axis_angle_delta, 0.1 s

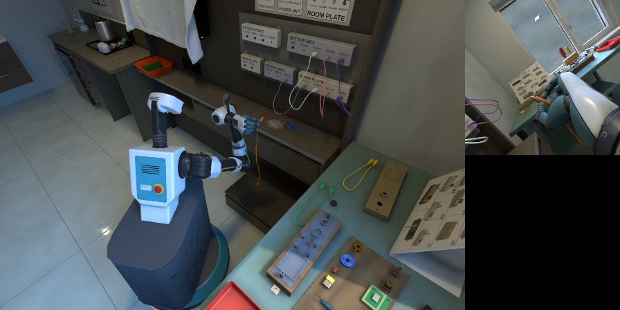R 339 -437 961, 16 -98 -11, -95 -18 27, 0, tips 18 35 107, 19 56 107, 7 45 62, -10 43 56, -22 42 51. Base. Camera -597 -533 1643, 71 19 -68, 19 -98 -7

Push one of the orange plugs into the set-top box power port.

gripper: 0.0; thumb: 0.1 0.7 -0.3; index: 0.1 -0.6 -0.3; middle: 0.0 0.0 0.0; ring: 0.0 0.0 0.0; little: 0.0 0.0 0.1
base: 0.0 0.0 0.0
